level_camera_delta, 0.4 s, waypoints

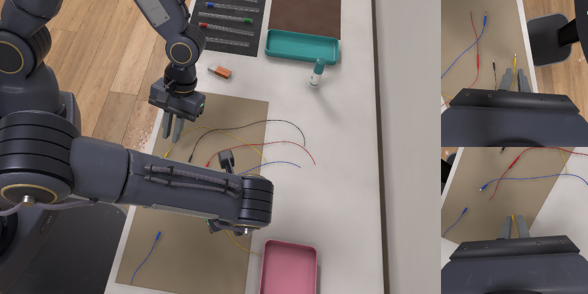R 51 819 374, -9 94 33, 92 -5 39, 14. L -74 835 574, -15 94 -31, -90 0 44, 14. Camera 885, 4 84 55, 100 -4 0

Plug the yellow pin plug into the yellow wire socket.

R513515474487484499500 L500500500500500500500
